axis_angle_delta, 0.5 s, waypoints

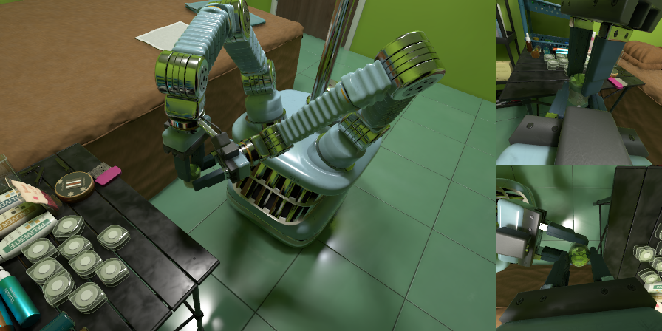R 572 -11 108, 0 0 -100, 98 19 0, 39. L 568 -8 76, 92 -37 -15, -37 -93 0, 38. Camera 863 337 577, -58 -39 -71, -62 78 8

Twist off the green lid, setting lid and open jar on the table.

right position: -0.1 0.0 0.1; rotation: 0.00 0.01 1.00 62.8; gripper: 2.9
left position: 0.1 0.0 0.0; rotation: 0.16 -0.48 0.86 0.7; gripper: 0.0
